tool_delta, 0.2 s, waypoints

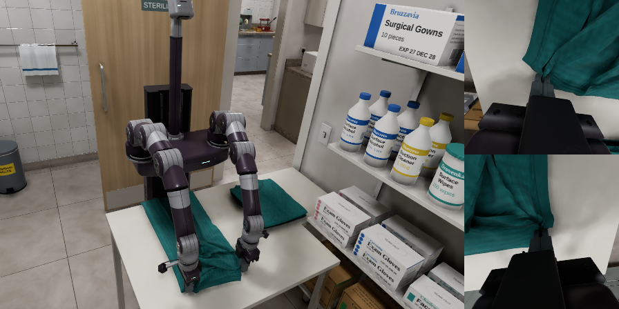R -55 998 779, 4 100 3, 49 0 -87, 4. L 150 999 889, -5 100 -3, -49 0 87, 5. Base. Camera 1815, 5 48 87, 99 -10 0

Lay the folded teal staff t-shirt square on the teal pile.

R500499500498499500496 L499500500502500500496 B500500500
